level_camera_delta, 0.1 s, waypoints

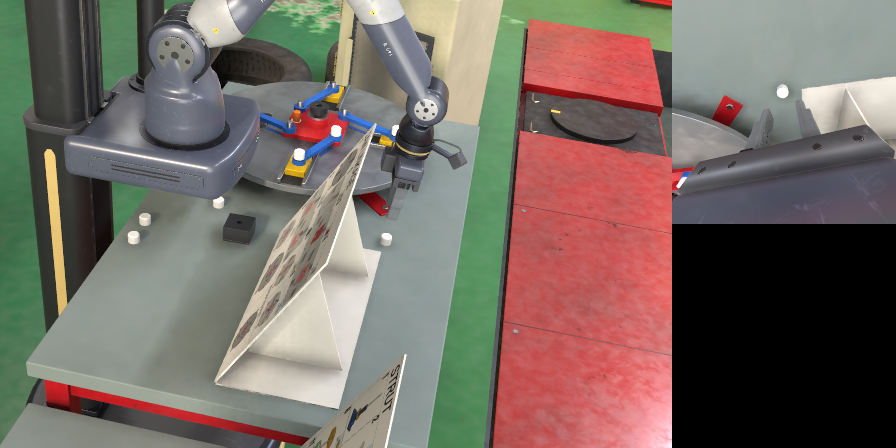R 194 928 1453, -14 99 1, -3 0 -100, 35. Base. Camera 1011, 5 56 83, 100 -9 0

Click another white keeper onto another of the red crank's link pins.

R504504497500500500500 B500500500
